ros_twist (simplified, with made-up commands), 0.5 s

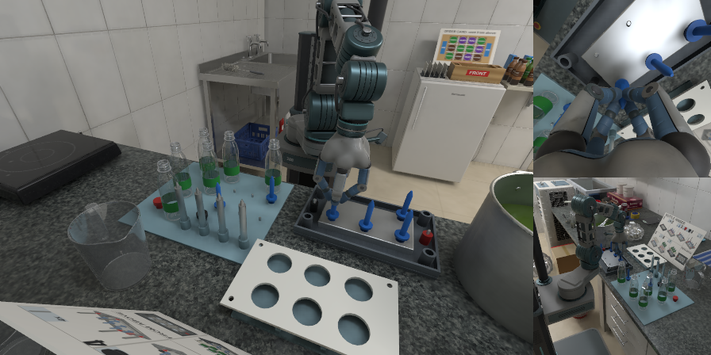R 449 188 107, 4 -2 -100, 100 7 4, 6, tips 0 -12 157, 12 0 156, 0 14 158, -13 0 157. Base. Camera 978 228 484, -77 -32 -55, -39 92 1

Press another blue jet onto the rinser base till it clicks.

twist: {linear: {x: -0.001, y: 0.001, z: -0.024}, angular: {x: 0.00, y: 0.00, z: 0.00}}
gripper: {position: 0.000}
thumb: {thumb_x: 0.000, thumb_y: 0.008, thumb_z: -0.006}
index: {index_x: -0.013, index_y: 0.000, index_z: -0.011}
middle: {middle_x: 0.000, middle_y: -0.013, middle_z: -0.013}
ring: {ring_x: 0.013, ring_y: 0.000, ring_z: -0.011}
cmd_vel: {linear: {x: 0.000, y: 0.000}, angular: {z: 0.000}}
